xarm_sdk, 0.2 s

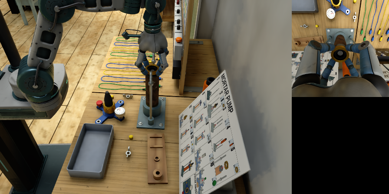R 569 -15 250, 0 0 -100, 78 63 0, 50, tips 0 -36 156, 34 0 157, 0 34 157, -35 0 157. Base. Camera 542 -793 794, 0 74 -67, 100 -1 -1
arm.set_servo_cartesian([569.3, -15.1, 249.6, 179.9, -0.1, 129.0])
arm.set_gripper_position(268)
arm.move_thumb(0.0, -35.8, 156.4)
arm.move_index(34.1, 0.0, 157.0)
arm.move_middle(0.0, 33.7, 156.8)
arm.move_ring(-35.3, 0.0, 156.9)
base.move(0.0, 0.0, 0.0)

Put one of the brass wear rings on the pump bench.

arm.set_servo_cartesian([567.4, -15.2, 266.5, 179.9, -0.2, 129.5])
arm.set_gripper_position(191)
arm.move_thumb(0.0, -25.3, 152.7)
arm.move_index(16.1, 0.0, 150.1)
arm.move_middle(0.0, 16.1, 149.9)
arm.move_ring(-17.4, 0.0, 150.4)
